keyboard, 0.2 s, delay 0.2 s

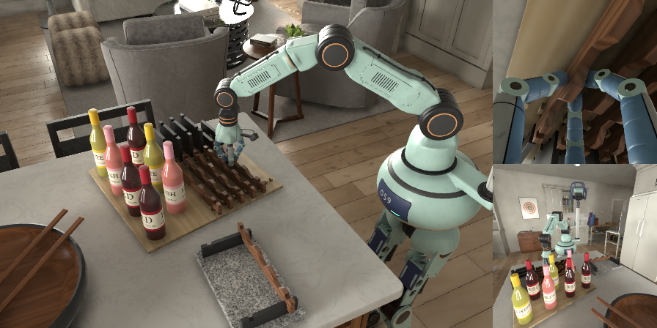R -69 916 1244, 0 100 0, -81 0 -59, 18, tips 0 -18 146, 14 8 146, -14 8 145. Base. Camera 954, -1 60 80, 100 2 0

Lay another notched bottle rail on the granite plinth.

> r3 x1 thumb 0 4 -3 index -2 -2 -3 middle 3 -1 -2
